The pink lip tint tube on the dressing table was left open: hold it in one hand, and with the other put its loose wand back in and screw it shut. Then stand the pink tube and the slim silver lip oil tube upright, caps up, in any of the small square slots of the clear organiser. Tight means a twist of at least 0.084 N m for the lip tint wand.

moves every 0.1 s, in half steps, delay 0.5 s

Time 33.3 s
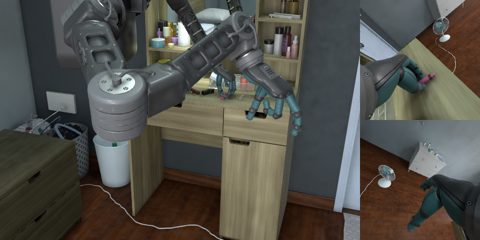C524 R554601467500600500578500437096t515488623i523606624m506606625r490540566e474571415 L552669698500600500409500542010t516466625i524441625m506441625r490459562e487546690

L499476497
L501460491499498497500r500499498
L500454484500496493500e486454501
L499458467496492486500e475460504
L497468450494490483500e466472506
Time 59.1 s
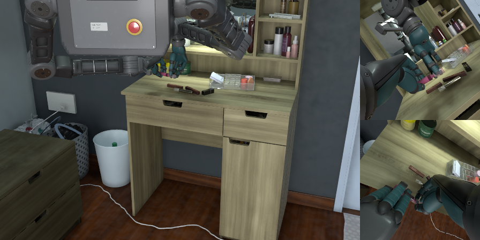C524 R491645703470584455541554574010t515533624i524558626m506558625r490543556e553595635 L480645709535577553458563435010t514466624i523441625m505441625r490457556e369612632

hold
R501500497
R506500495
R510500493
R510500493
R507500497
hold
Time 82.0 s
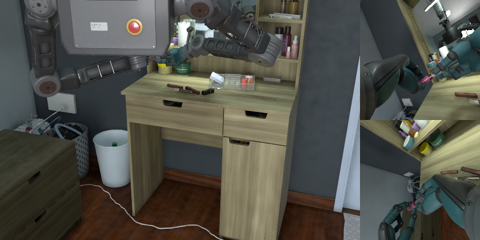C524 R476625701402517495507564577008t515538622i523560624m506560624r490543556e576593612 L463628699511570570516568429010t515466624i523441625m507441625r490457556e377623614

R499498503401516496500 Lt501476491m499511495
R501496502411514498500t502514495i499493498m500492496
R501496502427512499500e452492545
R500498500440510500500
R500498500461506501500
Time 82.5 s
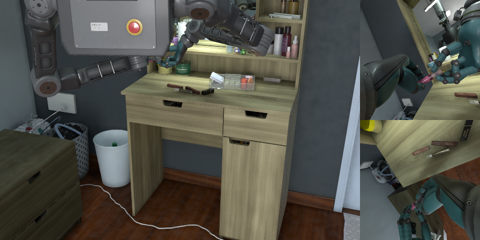C524 R476625701402517496517598500008t515538622i523560624m506560624r490543556e568588629 L463628699511570570516568429010t515465624i523441626m507441626r490457556e377623614

Rt504516494
R500496500508498503500
R500496500535492503500
R500496500539492504500
hold
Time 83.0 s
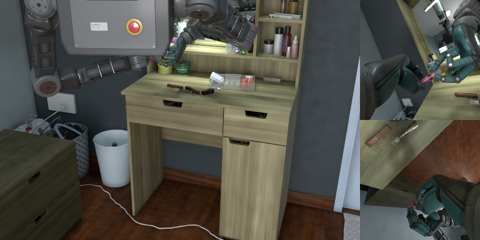C524 R476625702402518495517577438008t513537623i523559624m506560624r490543556e557587639 L463628699511570570516568429010t515465624i523441626m507441626r490457556e377623614

hold
R501498502
hold
R502498499495500503500
R500498500467506500500t504515495i499493498m500491497
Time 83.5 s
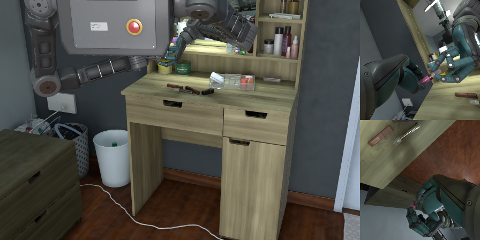C524 R476625702402518495518585451007t515538623i524560624m506560624r490543556e560587636 L463628699511570570516568429010t515466624i523441626m507441625r490457556e377623614

R501498502440510500500
R499498503427512499500
R498498501434512500500
R500496500459508502500 Lm499512494
hold
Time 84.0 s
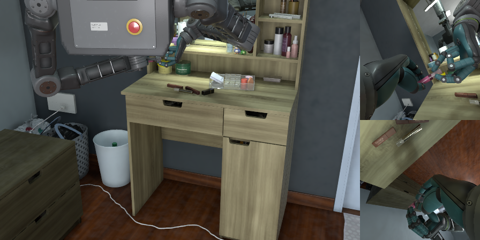C524 R476625702402518495518584449007t515538623i524560625m506560624r490543556e559587637 L463628699511570570516568429010t515466624i523441626m507441626r490457556e377623614

R500496500496500502500
Rt506516494m499490495
hold
R499498498483502501500
R499500498456508501500
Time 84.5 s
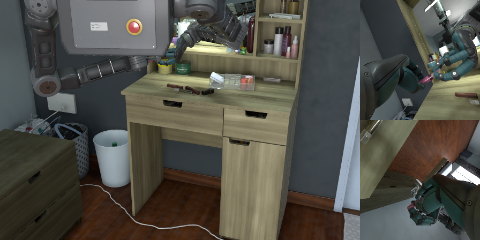C524 R476625702402517495513551415007t514538623i524559625m507561625r490543556e550587643 L463628699511570570516568429009t515465624i523440626m507440626r490457556e377623614

R500498500454508502500e465496519
R498498501474504501500
Rt507510496i498496498m499493497
R502500499498500501500t507512496i498495498m499492497 Lt500478491m498513493
Rt507514495i498494498m499491496
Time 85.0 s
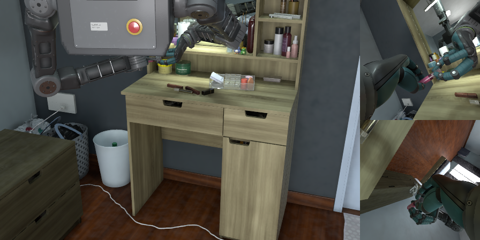C524 R476625702402518495513544411007t514538623i524559625m507561625r490543556e547587644 L463628699511570570516568429009t515465624i523440626m507440626r490457556e377623614

R500498500503500501500t507516494i498492498
R500498500521496501500
R502498499538492502500t508515494i498492497
R502498499548492504500
R503498501546492503500t505511496i499494498m500494497
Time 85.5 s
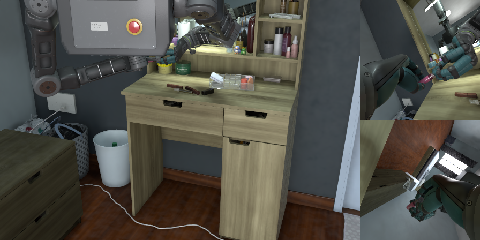C524 R476625702402517495510528405007t514538623i524560625m506560625r490543556e544586646 L463628699511571570516568429009t515464624i523440626m507441626r490457556e376623614

R503500501529494502500t500503499i500498500m500499500
Rt498499500i500501500m500502500
Rt498497500i499502500m500504500
Rt498496500i499503500m500504500
Rm500503500
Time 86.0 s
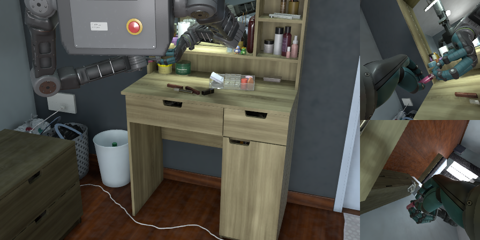C524 R476625702402517495513552415007t517538623i524561625m506559624r490543556e551586642 L463628699511571570516568429009t515464624i523440626m506441625r490457556e376623614

R499500498
Rm500499500
R500500500507500501500m500499500
R500500500537494503500
R500500500570488502500
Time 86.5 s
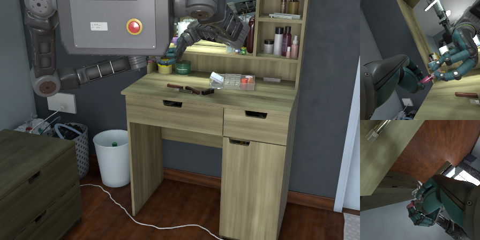C524 R476625702402517494515559421015t515534623i524564626m506564625r490543556e552586642 L463628699511570570516568429009t515465624i523441625m506441625r490457556e376623614

R501498497595484504500
R501498497602482505500e570502443
R501498497599482504500
R499498498588484503500
R499500498568488503500
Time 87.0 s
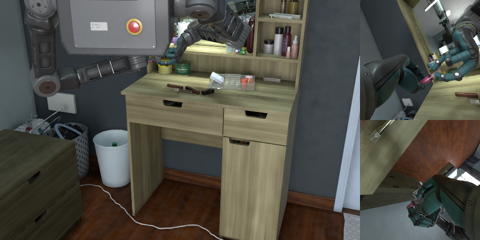C524 R476625702402516495516571431016t514533623i524565626m506564625r490543556e557587639 L463628699511570570516568429009t514465624i523441625m506441625r490457556e376623614

R500500500547492502500
R500500500525496501500
R500498500
hold
hold
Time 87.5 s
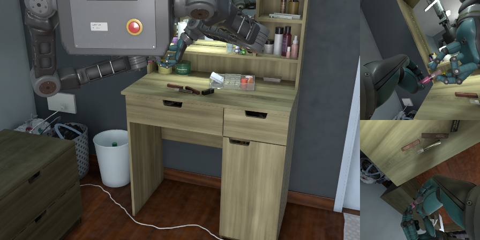C524 R476625701402517494517598507016t514533623i524565626m506563625r490543556e570588625 L463628699511570570516568429009t514465624i522441625m506441625r490457556e376623614

Rt500499501i500498500m501501501r500499502
Rt501502501i500494500r500497511
hold
Rt501504500i500494500r500499507
Rt500505500i500493500
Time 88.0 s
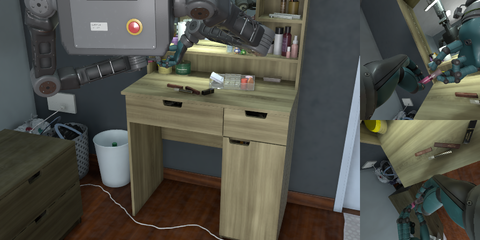C524 R476624701402517494515596523016t514533623i524565626m506564625r490543556e572589623 L463628699511570570517568429009t514465624i522441625m506441625r490457556e376623614

Ri500493500
Rt500502500i500498499
Rt501505498i499496498m499495498r500500499
Rt502512495i498494497m499492497r500500497
Rt502517493i498491496m499490496
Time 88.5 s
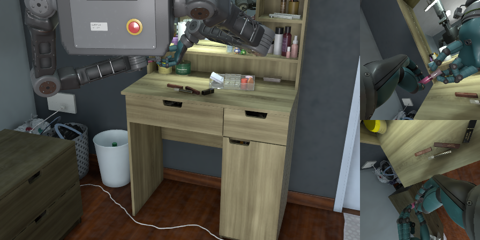C524 R476624701402517495515596523010t515536624i524558626m507565626r490540566e572589623 L463628699511570570517568429009t514465624i522441625m506441625r490457556e376623614

Rt502513495i498494498m500492497r500500497
Rt501511496r500500497
Ri499496499
Rr500500497
hold
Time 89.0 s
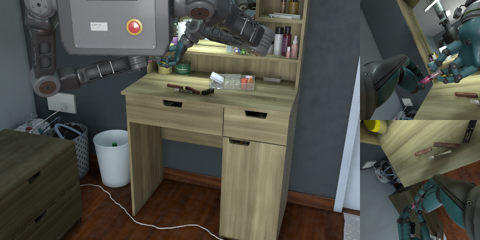C524 R476624701402517494515596523005t515539623i524554625m506564625r490540564e572589623 L463628699511570570516568429009t514465624i522441625m506441625r490457556e376623614

Rr500501497
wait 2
Rt501508497i499498499m500494498 Lt503477491i499512495
Rt500502500i500499500m500498500
Rt500499500i500501500m500501500r500500501
Rt500497500i500503500m500503500
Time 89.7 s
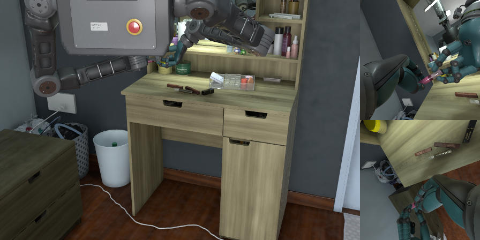C524 R476624701402517495515596523004t515539624i524553625m506564625r490541558e572589623 L463628699511570570516568429009t514465624i522442625m506441625r490457556e376623614

Rt500494500i500507500m500505500
Rt500492500i501511500m500506499r500499504
Ri500511500m500504499r500499505
Ri500506500m500499500r500499506
Ri500501500m500494500r500500504
R499502498i500498500
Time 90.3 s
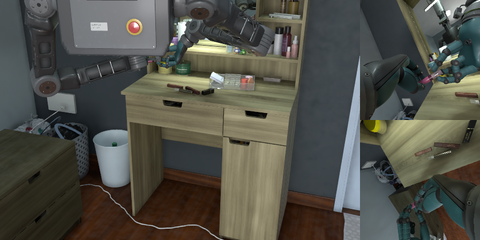C524 R476624701402517495515596523009t515537624i524555625m506567626r490541558e572589623 L463628699511570570516568429009t514466624i523442625m506441625r490457556e376623614

R501502497
Rr500500501
hold
hold
R501502497
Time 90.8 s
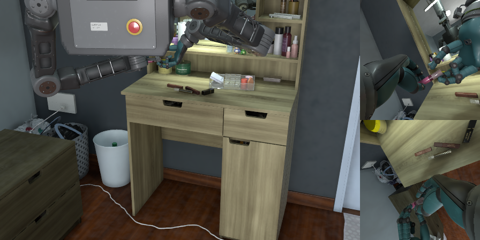C524 R476624701402517495515596523022t514530624i524566625m506567625r490540565e572589623 L463628699511570570516568429009t514466624i523442625m506441625r490457556e376623614

R500504496
R500504496
hold
hold
Rt501503500i500496500m500496500
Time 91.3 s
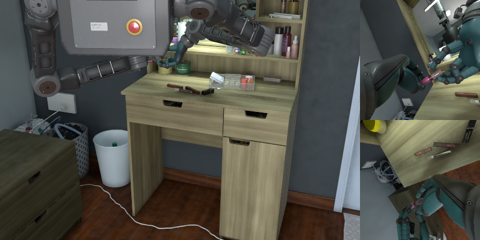C524 R476625701402517495515596523020t514529624i524564625m506565625r490540566e572589623 L463628699511570570516568429009t514466624i523442625m506441625r490457556e376623614

hold
Rt500503500i500496500m500496500
Rt500503500i500496500m500496500
Ri500496500m500496500
Rt500503500i500496500m500495500
Rt500502500i499499500m500499500
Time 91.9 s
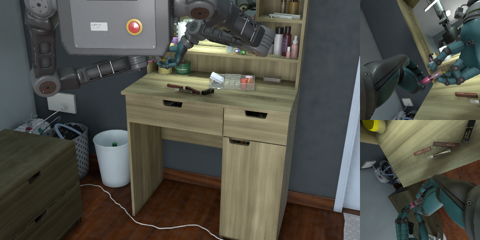C524 R476625700402517495515596523016t515531624i524562625m506562625r490540566e572589622 L463628699511570570516568429009t514466624i523442625m506441625r490457556e376623614

Rt501510497i499496498m500496498r500500498
Rt502517494i498493497m499493496r500500497
Rt502518493i498492496m499492495
Rt502518494i498491497m499490496r500500497
Rr500500497 Lt504476491i498511496m499511495
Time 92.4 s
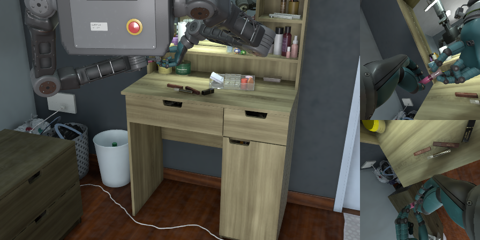C524 R476625700402517495515596523010t515533624i524558626m506558626r490540566e572589622 L463628699511570570516568429009t514465624i523442625m506441625r490457556e376623614

hold
Rr500500497
hold
Rt501517494r500501497
hold
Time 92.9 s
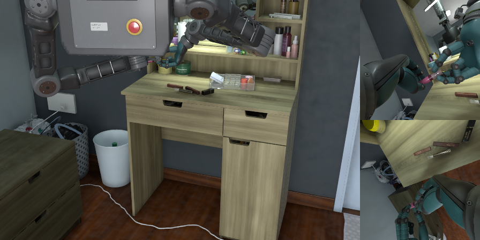C524 R476625700402517495515596523007t515536624i523558625m506558625r490540562e572589622 L463628699511570570516568429009t515465624i523442625m506441625r490457556e376623614

Lt502482494i499509497m500509496
Rr500501499 Lt501494498i500503499m500503499
Lt500501500i500499500m500499500
Lt500503500i500497500m499497500
Rr500501499 Lt500504500i500495500m500495500
Lt500506500i500493500m500494500r500502504
Lt500504500i500496500m500496500r500501505
Lr500501505
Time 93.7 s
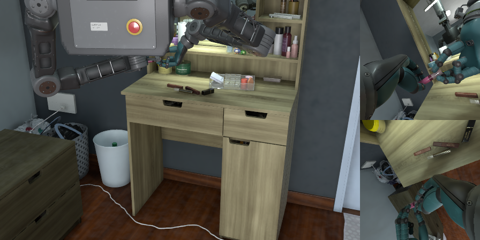C524 R476625700402517495515596523007t515536624i523557625m505558625r490542557e572589622 L463628699511570570516568429012t515467625i524441625m506440626r490457556e376623614

Lr500501506
hold
Lt500499500r500501504
hold
hold
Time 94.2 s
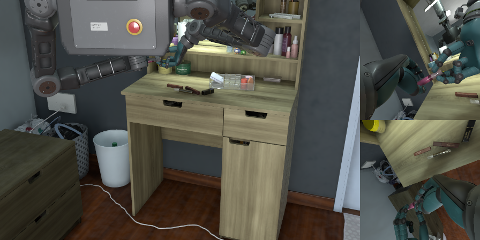C524 R476625700402517495515596523007t515536624i523557625m505558625r490543556e572589622 L463628699511570570516568429024t515473625i524434625m506434625r490458560e376623614

L501502502
L502504504
hold
L499502503
hold
Rt500517494m500490495
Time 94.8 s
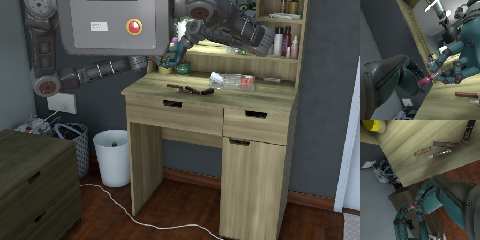C524 R476625700402517495515596523007t515536624i523557625m505558625r490543556e572589622 L463628699511570570516568429023t515472625i524434625m506434625r490460566e376623614

hold
hold
L501500497
hold
hold
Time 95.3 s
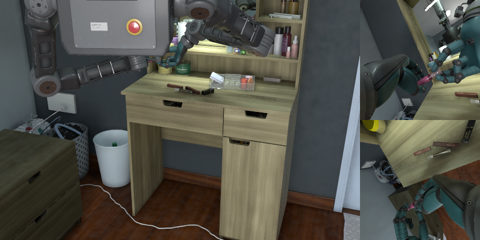C524 R476625700402517495515596523007t515536624i523557625m506558625r490543556e572589622 L463628700511570570516568429023t515472625i524434625m506434625r490460566e377623614

L500498500
Lt500494500i500505500m501505500
hold
Lt500494500i500505500m500505500
Li500505500m500506500
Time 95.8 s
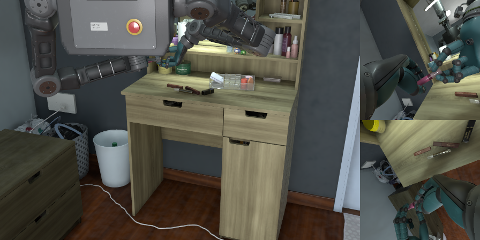C524 R476625700402517495515596523007t515536624i523557625m506558625r490543556e572589622 L463628699511570570516568429023t515472625i524434625m506434625r490460566e377623614

Lt500498499i500501500m500501499
Lt501489497i499504499m500504498r500500499
Lt502480493i498507497m499508496r500500497
Lt503474490i498511496m499512495
Lt503476490r500500497
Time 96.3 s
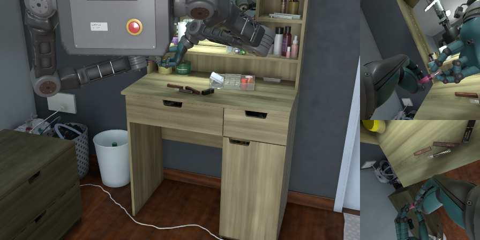C524 R476625700402517495515596523007t515536624i523557625m506558625r490543556e572589622 L463628699511570570516568429014t515468625i524439626m506439626r490460566e377623614

Li498512496r500500497
hold
Lr500500497
hold
Lm499513494r500499497
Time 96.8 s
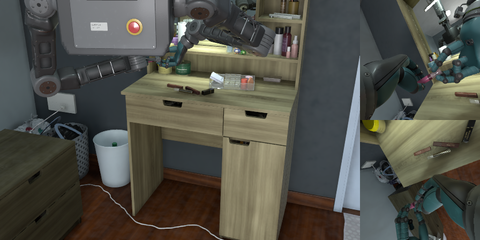C524 R476625700402517495515596523007t514536624i523557625m506558625r490543556e572589622 L463628699511570570516568429011t515465624i524440625m506439625r490460563e377623614

hold
R502500499494502501500
R502500499466506498500 Lr500499498
R500500500437512497500
R499500503419514496500
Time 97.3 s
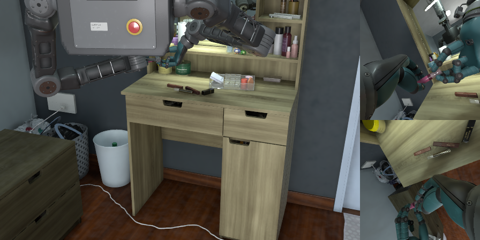C524 R476625700402517495515596523007t514536624i523557625m506558625r490543556e572589622 L463628699511570570516568429010t515465624i523440625m507439625r490459558e377623614

R500500500419514496500
R501500497445508497500i499493498
hold
Rt506517494i499495498m500488494
hold
hold
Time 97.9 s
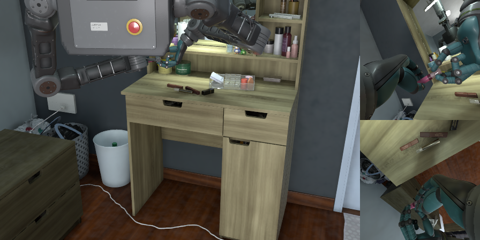C524 R476625700401516495517596479007t512536624i523556625m506558625r490543556e565588631 L463628700511570570516568429010t514465624i523440626m507439626r490458556e377623614

R500500500475506499500e488492517
R500500500454508497500
R500498500462506498500t507518493m498488494
R500500500t508516494m498488494 Lt503479492i498513495r499499500
Rt509518493m498487493
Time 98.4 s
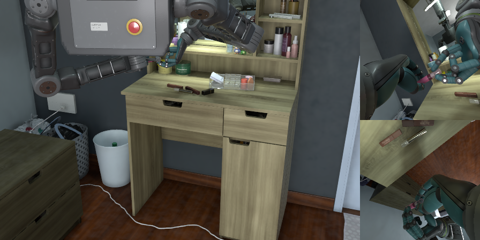C524 R476625700402517495518591463007t511535624i524556625m507559626r490543556e563588633 L463628699511571570516568429010t514464624i523440626m507439626r490458556e377623614

Rt509517494
Rm499488494
R500500500488502499500t510517494i499494498
R502500499471506498500
R502500499466506498500
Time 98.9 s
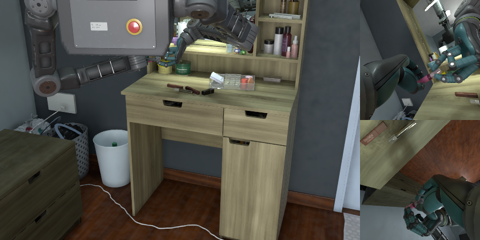C524 R476625700402517494517581443006t511536623i524556625m507559625r490543556e560587636 L463628699511571570516568429010t514464624i523440626m507439626r490457556e377623614

R500500500479504499500
hold
R502500499498500501500
Rt511517493
Lt504479493m499515493
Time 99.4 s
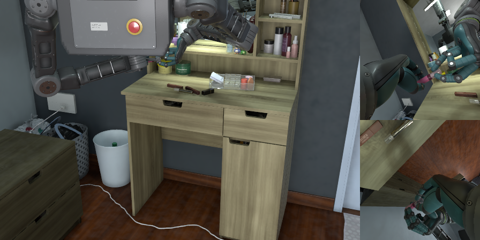C524 R476625700402517495516573434006t512536623i524556625m506558625r490543556e557587638 L463628699511571570516568429010t514464624i523440626m507439626r489457556e377623614

R500500500503500501500
R502500499518496500500t511517494i497493497
R502500499536494501500 Lt503484494i499510496m499511494
R502500499545492501500 Lt501494498i500503499m499504498
R503500501543492502500 Lt500501500i500499500m500499500
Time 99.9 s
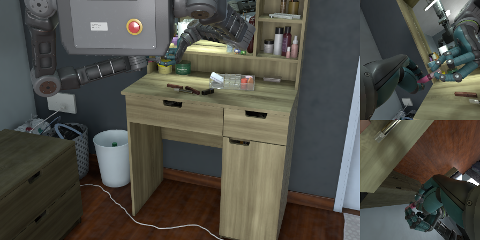C524 R476625700402517495515569430006t512536623i525556625m506558625r490543556e556587639 L463628699511571570516568429010t514464624i523440626m507439626r489457556e377623614

R501498502527494501500 Lt500503500i499497500m500497500
R500500500512498501500i498489496m500491495 Lt500505500i499495500m500495500
Rt502516494m500494496 Lt500511500i500491500m500491500r500502504
Rt498513496m500497499 Lt501510500m500494499r500501505
Rt496510497i497490497m500499500 Lt501506500i501496500r501501505
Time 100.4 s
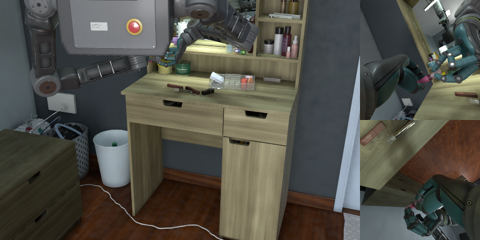C524 R476625700402517495517584449006t515536623i524558625m506557625r490543556e562587635 L463628699511571570516568429011t514465624i524440626m507438626r489457556e376623614

Lr501501505
Rt497511496 Lr500501505
Lr500501504
hold
Rt497512496
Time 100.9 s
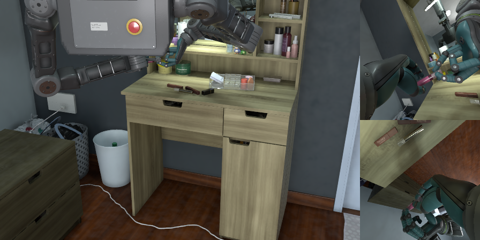C524 R476625700402517495517588457005t521536624i525559626m506554623r490543556e563587634 L463628699511570570516568429032t514476624i523430626m507430626r489458560e376623614

hold
Rt497512496i499489496m500497498
Rt497513496m500496498
hold
hold
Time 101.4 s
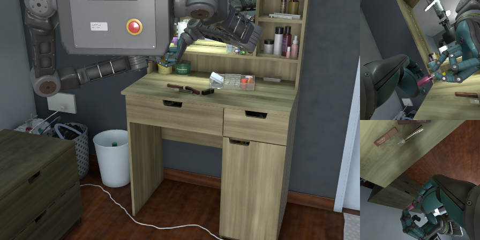C524 R476625700402517495517588457006t519536624i523560626m506555624r490543556e563587634 L463628699511570570516568429032t515477624i524430626m507430625r490460566e377623614

hold
hold
Rt502514495i497492497m500494497
L498496496
L498486487
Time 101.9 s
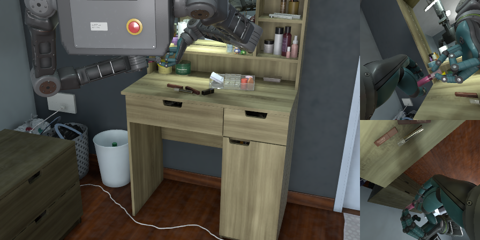C524 R476625700402517495517588457006t515536624i525558625m506557625r490543556e563587634 L463628699511570570516568429032t515477624i524430626m507430625r490460566e377623614

Rt501511496i498493497m500495497 L495476476
L492466464502498499500
R506498504501498497500 L475466461504496500500
R521496512506492490500 L452476463507492501500
R539494521513484485500 L432488473509488500500
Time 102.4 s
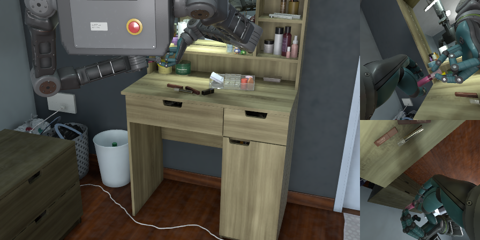C524 R476625700402517495517588457006t515536624i524558625m506557625r490543556e563587634 L463628699511570570516568429032t515477624i524430626m507430625r490460566e376623614

R554494530519478480500 L424496480511484499500
R568494536525472473500 L430502487513486498500
R580492544528468467500t501512496i498492497m500495498 L439504489511488499500
R588492547531464463500t502514495i498491497m500494498e500448529 L449504491509490500500
R594492549535462461500t502516494i498490496m500493497e506448522 L459502493506490499500
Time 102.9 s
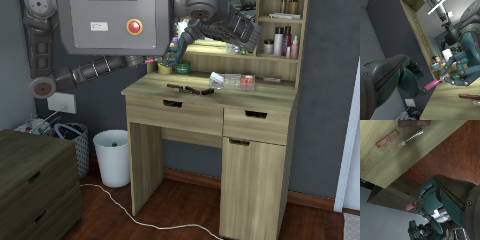C524 R479625701403521492522589460007t515536624i524558625m506557624r490543556e562585635 L456621690508568573519571432032t515477624i524430626m507430625r490460566e369623608

R596494548536460459500t502517494 L473502495504494500500
R596496548536460459500i498489496
R593498547534460460500
R593498547534460460500
R592500545536460459500 L500500500
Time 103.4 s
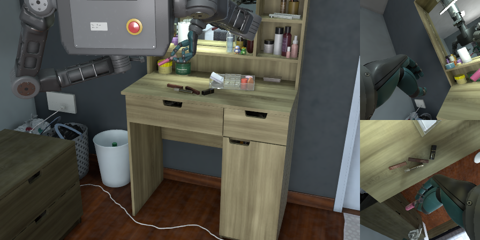C524 R498625711416548475552585491007t515536624i524558625m506557625r490543556e563574642 L440621687501561579526576441032t515477624i524430626m507430625r490460566e360620602

R590504541537462461500
R587506539533462462500e527484483
R581510537532464465500e528486480
R573510532529468468500
R564514527527472472500
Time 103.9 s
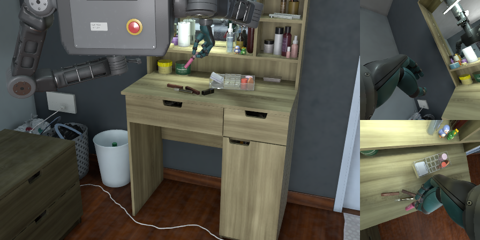C524 R523625723448581471572559536006t515536624i524558625m506557625r490543556e565566642 L438621687499560580527577442032t515477624i524430626m507430625r490460566e358620602

R555514523522476476500
R546516518519480480500
R540516514515484484500t502514495i498491497m500494497
R529516511511486486500t501511496i498492497m500495498
R519512507509490491500
